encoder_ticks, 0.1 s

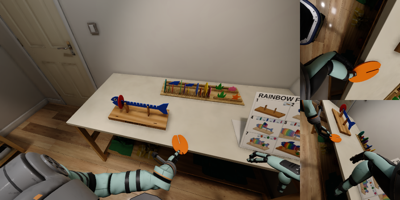R joints 39 76 -44 125 87 -56 21, 416 -214 916, 0 0 -100, 64 77 0, 81, tips 13 -11 103, 18 88 105, 3 89 106. L joints 8 21 -51 107 -6 -70 -105, 414 76 761, 98 -17 -6, 6 -1 100, 0, tips 13 -32 104, 17 -45 106, 4 -45 105. Torso joints 261. Base. Head 30 37. Camera 123 42 1395, 62 40 -67, 50 -87 -5
2493,2914,1546,3466,3033,1406,2284,81,13,-11,103,18,88,105,3,89,106,2140,2285,1469,3270,1983,1255,854,0,13,-32,104,17,-45,106,4,-45,105,261,0,0,2048,2389,2470

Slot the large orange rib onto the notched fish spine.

2493,2914,1546,3466,3033,1406,2284,81,13,-11,103,18,89,104,3,89,106,2139,2286,1469,3271,1983,1254,854,0,13,-38,103,17,-41,104,4,-43,105,261,0,0,2048,2389,2470
